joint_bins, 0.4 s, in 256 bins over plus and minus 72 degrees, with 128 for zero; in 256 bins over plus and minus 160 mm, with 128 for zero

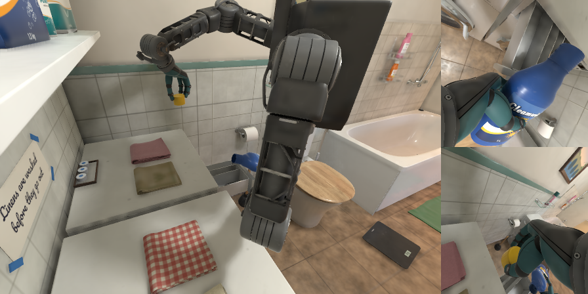R joints 110 11 -115 87 -74 109 -9, 494 -90 1175, 0 -1 -100, -23 -97 1, 42, tips 15 17 124, 22 71 125, 4 75 126, -12 70 122. L joints 3 22 -99 105 137 49 34, 102 -157 870, 30 -95 -10, -30 -20 93, 53, tips 16 -14 124, 21 -83 126, 4 -82 125, -13 -83 122. Torso joints 499. Base. Camera 66 667 1439, 25 -82 -52, -95 -30 3

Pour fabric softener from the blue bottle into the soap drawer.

128 128 128 128 128 128 128 72 128 128 128 128 128 128 128 128 128 128 128 128 127 130 128 129 128 125 131 102 127 126 127 128 128 128 128 128 128 128 127 128 128 128 128 128
